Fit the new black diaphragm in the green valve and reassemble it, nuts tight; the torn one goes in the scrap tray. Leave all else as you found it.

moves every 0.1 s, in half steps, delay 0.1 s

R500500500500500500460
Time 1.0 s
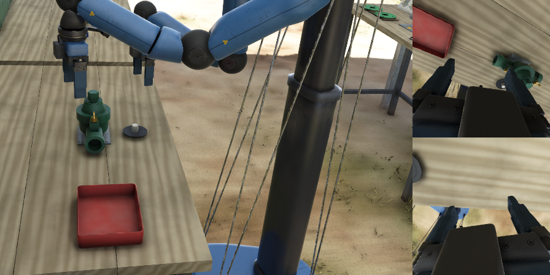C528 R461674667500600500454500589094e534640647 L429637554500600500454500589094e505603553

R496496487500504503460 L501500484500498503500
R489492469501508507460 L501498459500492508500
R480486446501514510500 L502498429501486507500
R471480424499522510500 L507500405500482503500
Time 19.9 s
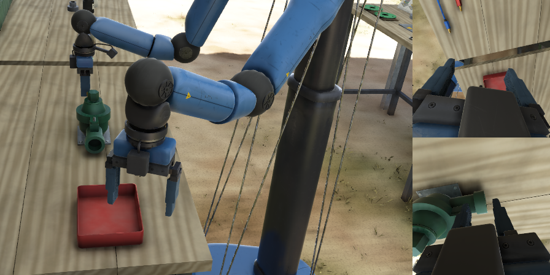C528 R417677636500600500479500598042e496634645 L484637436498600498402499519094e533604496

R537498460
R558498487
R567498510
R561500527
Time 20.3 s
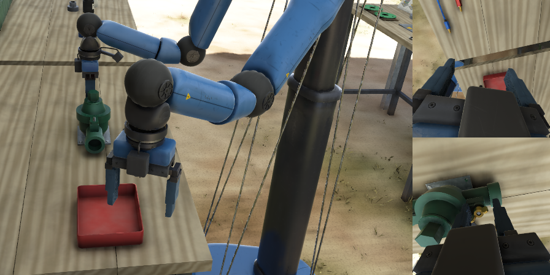C528 R425677629500600500479500598042e500636643 L484637436498600498402499519094e533604496

R530500546
R496500555
R463500540
R442500516
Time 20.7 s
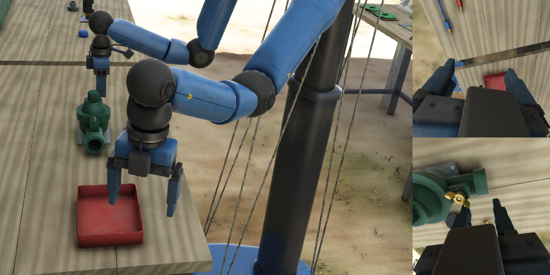C528 R430677638500600500479500598042e507638646 L485637436498600498402499519094e533604496

R436498490
R442498473
R471498455
R504498445
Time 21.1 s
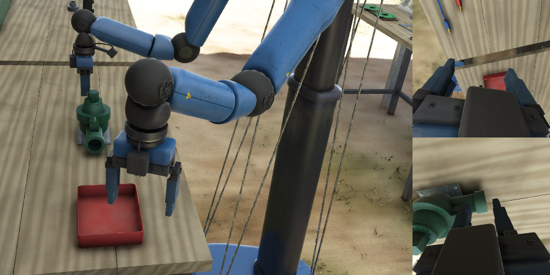C528 R417677636500600500479500598042e496634645 L484637436498600498402499519094e533604496

R537498460
R558498484
R565498508
R561500527
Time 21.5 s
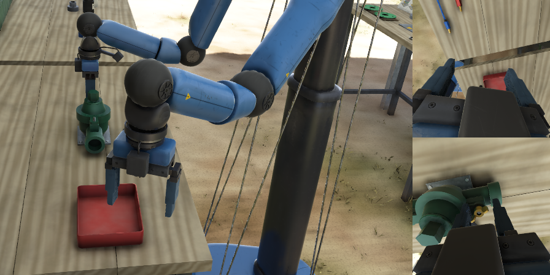C528 R425676629500600500479499598042e500636643 L484637436498600498402499519094e533604496

R530500546
R496500558
R463500540
R442500513
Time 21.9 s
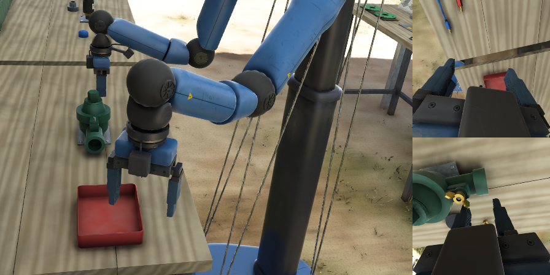C528 R430676637500600500478500598042e507638646 L485637436498600498402499519094e533604496

R436500490
R440498475
R471498455
R505498443
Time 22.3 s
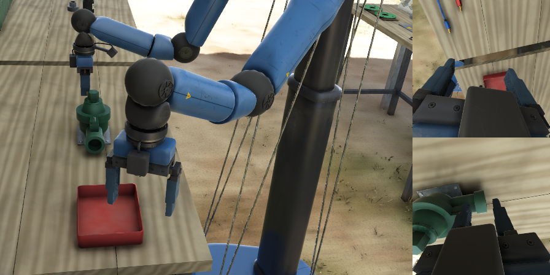C528 R417676636500600500479500598042e496634645 L484637436498600498402499519094e533604496

R537498460
R558498487
R567498510
R560500525
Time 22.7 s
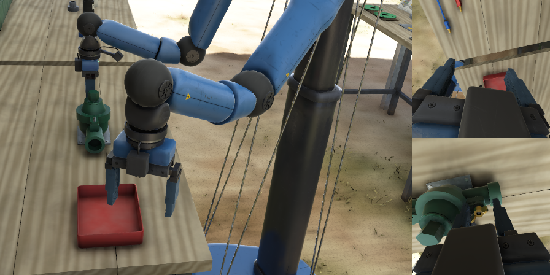C528 R425676629500600500479500598042e500636643 L484637436498600498402499519094e533604496

R529500545
R497500557
R463500540
R441500514
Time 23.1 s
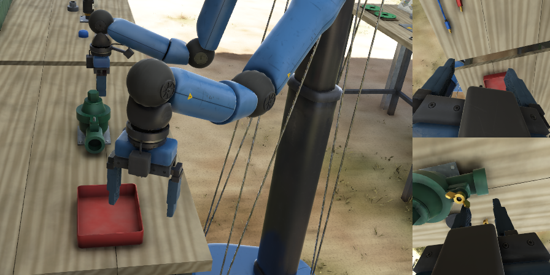C528 R430676638500600500479500598042e507638646 L485637436498600498402499519094e533604496

R435498492
R442498476
R471498455
R505498443
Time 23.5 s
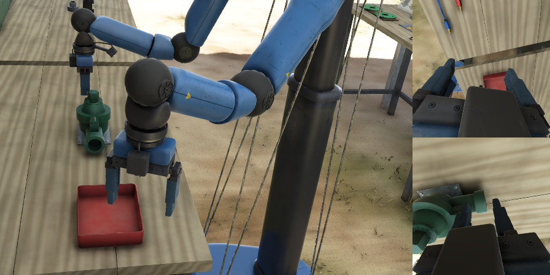C528 R417676636500600500479500598042e495634645 L484637436498600498402499519094e533604496

R537498460
R554498486500500500468
R541500496
R517500491
